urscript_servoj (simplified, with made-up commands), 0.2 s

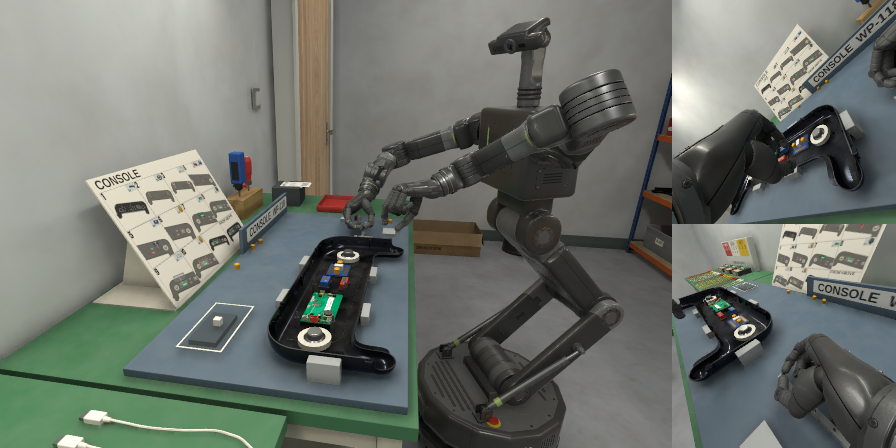R joints 69 31 -83 98 -126 34 -103, 506 55 37, -15 68 -72, 98 21 0, 0, tips 17 37 107, 19 55 108, 6 43 71, -10 41 62, -21 39 56. L joints -51 125 35 136 13 -65 101, 474 247 123, 46 15 -88, -89 12 -44, 9, tips 15 -29 124, 15 -64 125, 6 -44 75, -10 -40 66, -21 -39 60. Torso joints 276. Base. Camera 731 1131 428, -13 -94 -32, -99 13 1
right: servoj([1.2103, 0.5476, -1.4488, 1.7024, -2.2076, 0.5880, -1.7944])
right: rq_move(255)
right: set_thumb([0.017, 0.037, 0.107])
right: set_index([0.019, 0.055, 0.108])
right: set_middle([0.006, 0.043, 0.071])
right: set_ring([-0.010, 0.041, 0.062])
right: set_little([-0.021, 0.039, 0.056])
left: servoj([-0.8907, 2.1739, 0.6087, 2.3782, 0.2259, -1.1330, 1.7690])
left: rq_move(230)
left: set_thumb([0.015, -0.029, 0.124])
left: set_index([0.015, -0.064, 0.125])
left: set_middle([0.006, -0.044, 0.075])
left: set_ring([-0.010, -0.040, 0.066])
left: set_little([-0.021, -0.039, 0.060])
set_torso([0.276])
set_base([0.000, 0.000, 0.0000])

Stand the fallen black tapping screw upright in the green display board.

right: servoj([1.2107, 0.5478, -1.4489, 1.7023, -2.2059, 0.5874, -1.7954])
right: set_thumb([0.018, 0.039, 0.105])
right: set_index([0.019, 0.053, 0.107])
left: servoj([-1.0550, 2.3109, 0.6020, 2.3412, -0.0482, -1.3158, 1.9198])
left: set_thumb([0.015, -0.030, 0.124])
left: set_middle([0.007, -0.043, 0.075])
left: set_ring([-0.010, -0.040, 0.067])
set_base([0.000, 0.000, -0.0001])
